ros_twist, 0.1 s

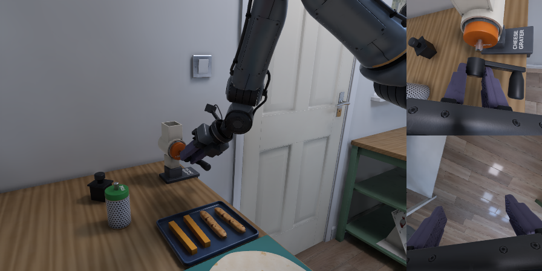R 318 38 322, -3 16 -99, 83 -55 -11, 94. L 312 664 120, 43 61 -67, 34 -80 -50, 27. Base. Camera -435 717 420, 95 -12 -30, -12 -99 1

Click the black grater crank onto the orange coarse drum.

right_twist: {linear: {x: 0.000, y: 0.000, z: 0.000}, angular: {x: 0.00, y: 0.00, z: 0.00}}
right_gripper: {position: 0.094}
left_twist: {linear: {x: 0.033, y: 0.010, z: 0.000}, angular: {x: 0.01, y: 0.04, z: 0.05}}
left_gripper: {position: 0.000}
cmd_vel: {linear: {x: 0.000, y: 0.000}, angular: {z: 0.00}}
